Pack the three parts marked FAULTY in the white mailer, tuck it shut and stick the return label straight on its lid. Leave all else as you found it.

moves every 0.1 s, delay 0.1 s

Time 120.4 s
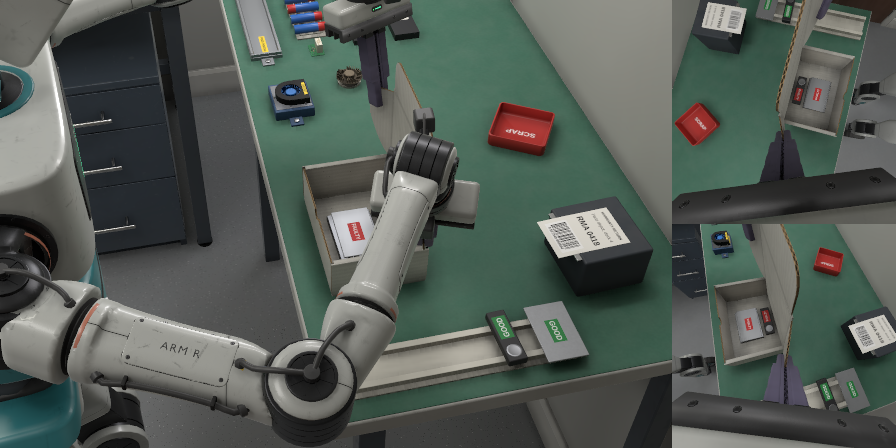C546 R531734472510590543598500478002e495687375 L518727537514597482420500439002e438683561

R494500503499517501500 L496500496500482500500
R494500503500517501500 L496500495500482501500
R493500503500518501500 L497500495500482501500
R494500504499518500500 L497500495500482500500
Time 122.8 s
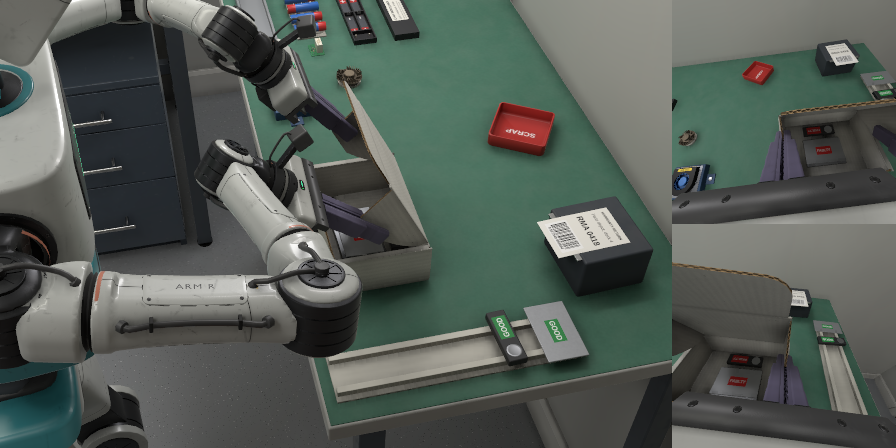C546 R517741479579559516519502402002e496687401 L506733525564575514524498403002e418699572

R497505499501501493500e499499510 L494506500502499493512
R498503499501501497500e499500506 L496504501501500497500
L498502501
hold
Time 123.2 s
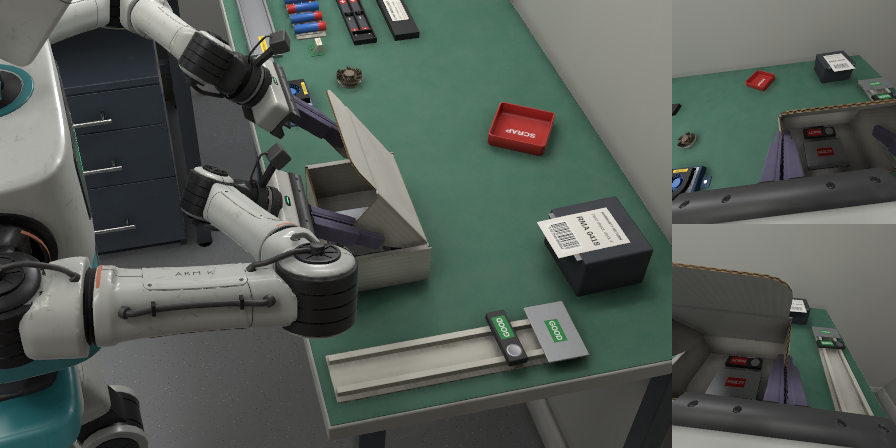C546 R516743479585549518519502402002e496686406 L504735525572568516524498403002e412702574

hold
hold
R499500500500499500500
L496497499
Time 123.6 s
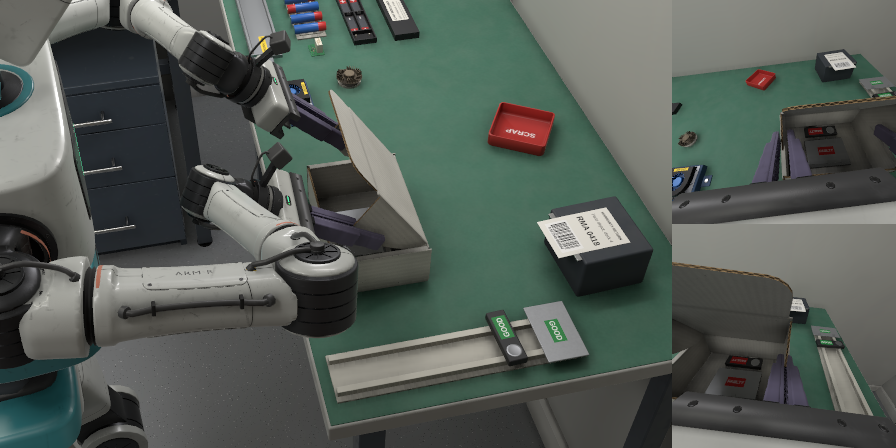C546 R516743479585550517518502402002e496686406 L504735525571568516524498403014e412702574

L492493499
L487488498
L484484497501501500500
L483483497
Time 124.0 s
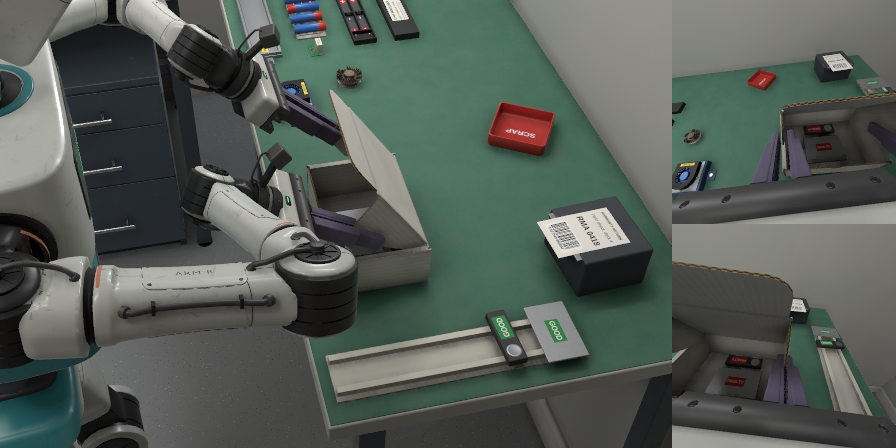C546 R516743479585550517519501402002e496686406 L499731525571568516524498403014e411701575

L484485498
L490492499
hold
hold
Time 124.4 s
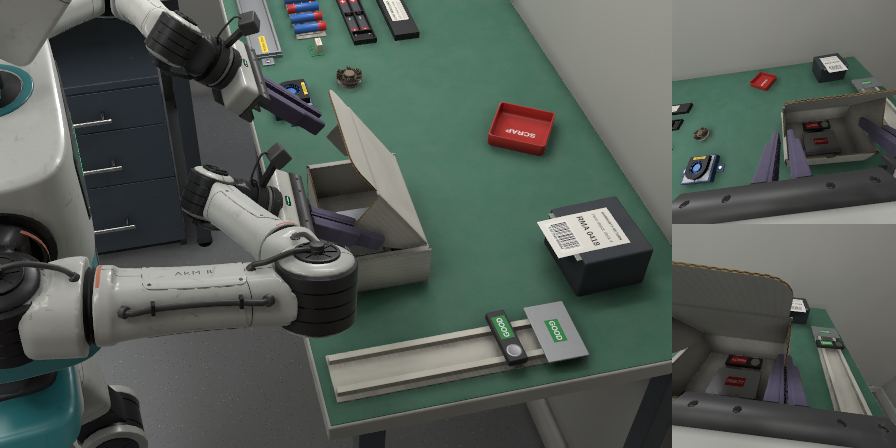C546 R516743479585550517519501402002e496686406 L494726524571568516523499403014e409699577

hold
L499498507499500504500
L497497514498501508500
L496495521499502511500
L496493524500504513540
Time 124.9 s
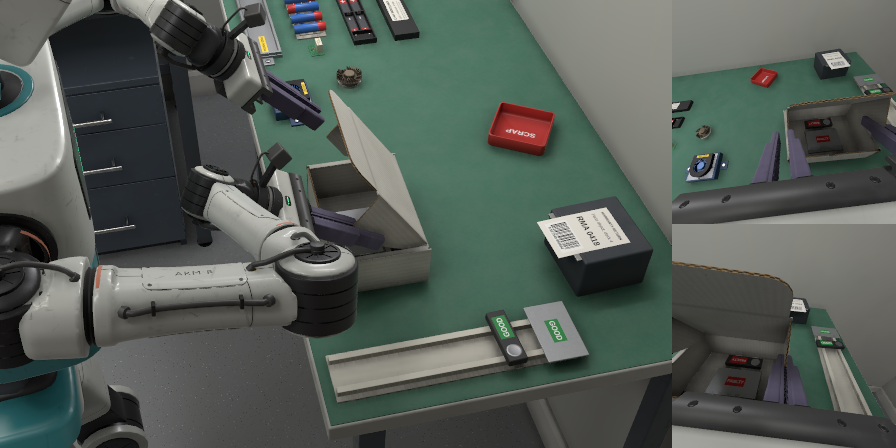C546 R516743479585550517519501402002e496686406 L493726527567573515523499403014e408696578

L501490518503510512540
L505488509507517510540
L508487503510521508540
L510486501512523506529
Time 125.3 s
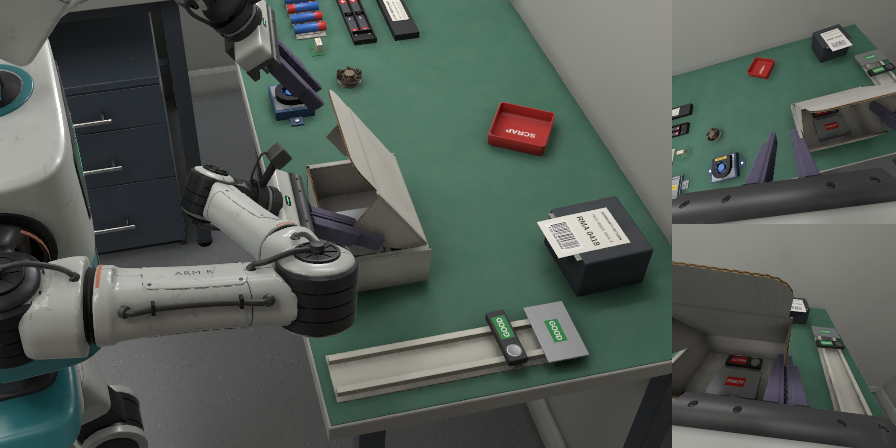C546 R516743479585550517519501402002e496686406 L494722535555583510507507401037e407690579

L511487501513525506500
L511487501513525506500
L510486501512524505500
L510486501512524505500
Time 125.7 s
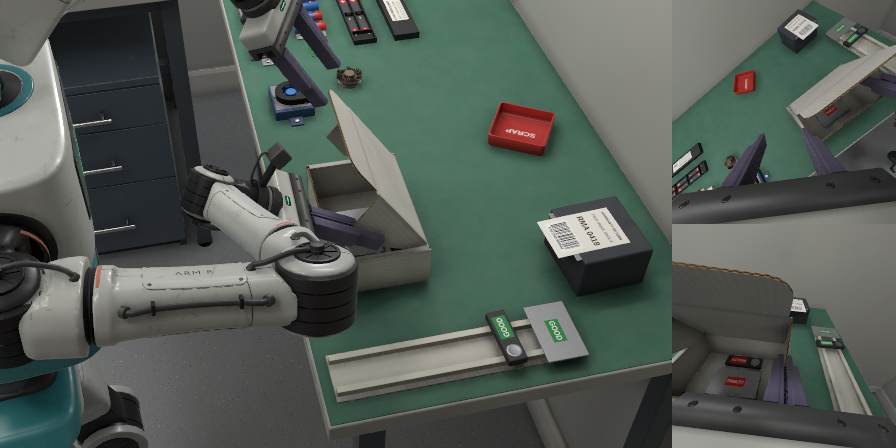C546 R516743479585550517519501402002e496686406 L498715535550587507469525408066e413685578

L510487501512525506500
L510486501512525506500
L510486502513524506500
L510486501513524505500
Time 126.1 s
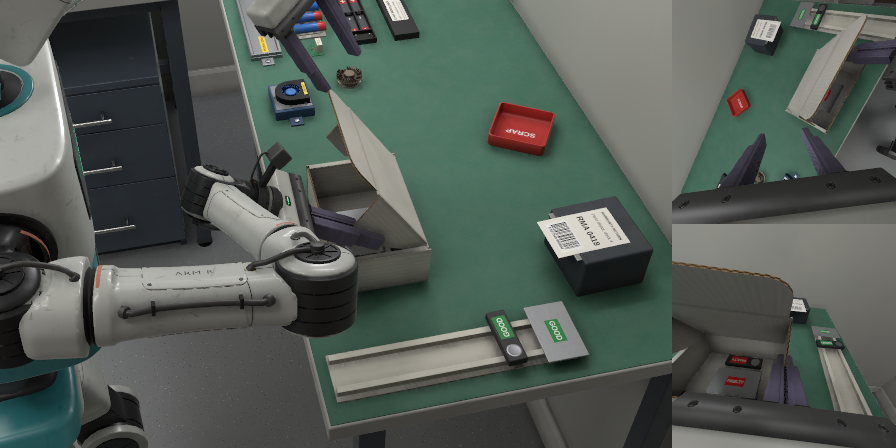C546 R516743479585550517519501402002e496686406 L503709536544590505435535432066e419680575

L510487500512524505500
L510488498511523506500
L510491488509518505500
L510494476506512503500
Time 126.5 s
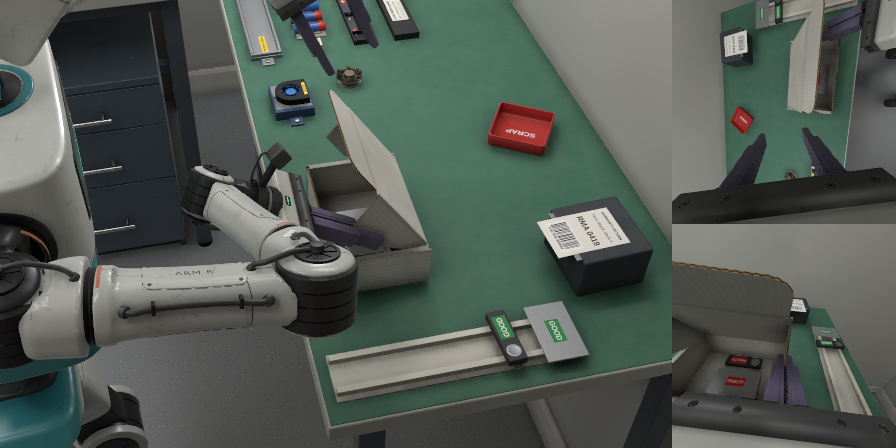C546 R516743479585550517519501402002e496686406 L507704535538592507413538467066e427674570

L510498463503506502500
L509501455501502502500e525492476
L505503458e518486480
L500506466499500501500e511488486
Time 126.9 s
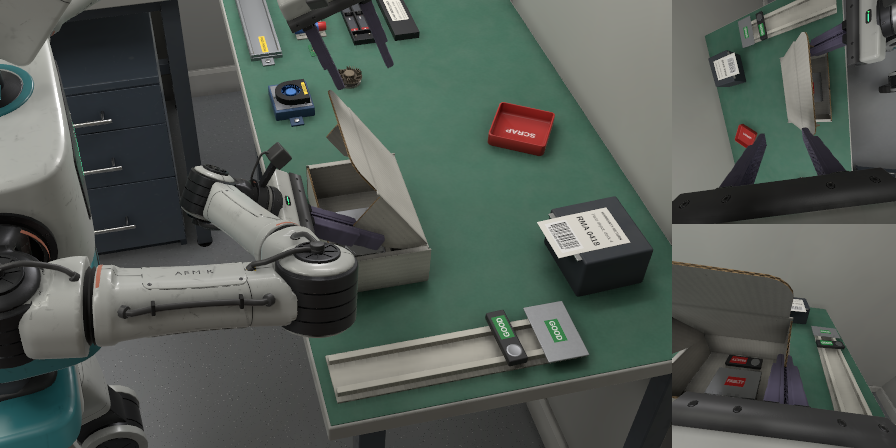C546 R516743479585550517519501402002e496686406 L512702520534594508409535480066e437670561

L493509478
L488512489
R500500500 L486515495499500502500
L487518496499500504500
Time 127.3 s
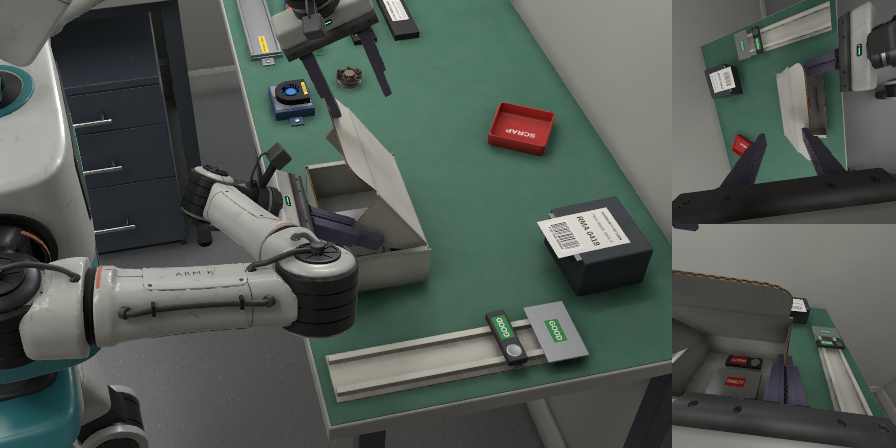C546 R516743479585550517519502402002e496686406 L509706510534594507408535480065e439668558

L490522497499500506500
L494523498498500506500
L497524499498500507500
L500524500498500507500
